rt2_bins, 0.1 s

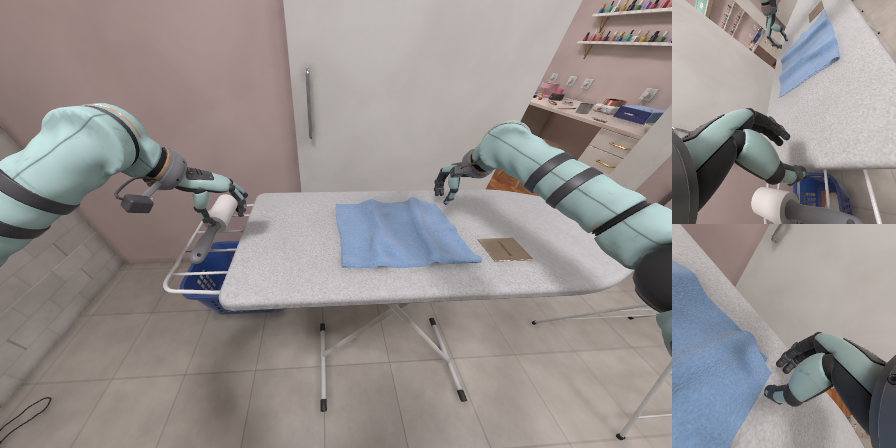R 728 -329 924, 0 0 -100, 100 6 0, 28, tips 13 19 104, 18 60 106, 4 60 105. L 599 187 973, 11 4 -99, -58 82 -3, 42, tips 13 -12 105, 18 -66 105, 3 -68 105. Camera 235 -6 1249, 77 -6 -64, -6 -100 2

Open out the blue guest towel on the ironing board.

0 128 128 128 128 128 128 165 128 128 128 128 128 128 128 128 128 119 122 129 126 132 141 145 128 122 127 128 132 127 128 130 127
